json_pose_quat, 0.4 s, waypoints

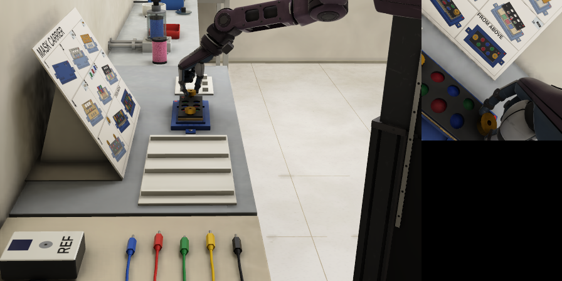R 7 -615 49, 0 0 -100, 71 -71 0, 4, tips 1 27 105, 24 51 105, 6 37 58, -8 35 52, -18 34 47. Base. Camera 1046 426 522, -67 -63 -38, -69 73 1
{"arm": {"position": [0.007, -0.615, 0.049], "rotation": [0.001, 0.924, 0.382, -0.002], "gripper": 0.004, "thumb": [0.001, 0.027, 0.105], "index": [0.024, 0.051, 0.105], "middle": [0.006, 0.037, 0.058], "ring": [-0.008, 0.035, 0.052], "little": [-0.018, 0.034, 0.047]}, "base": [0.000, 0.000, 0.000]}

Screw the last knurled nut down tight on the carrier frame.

{"arm": {"position": [0.007, -0.616, 0.049], "rotation": [0.000, 0.925, 0.380, 0.000], "gripper": 0.000, "thumb": [0.014, 0.034, 0.102], "index": [0.015, 0.046, 0.103], "middle": [0.006, 0.037, 0.059], "little": [-0.018, 0.034, 0.045]}}
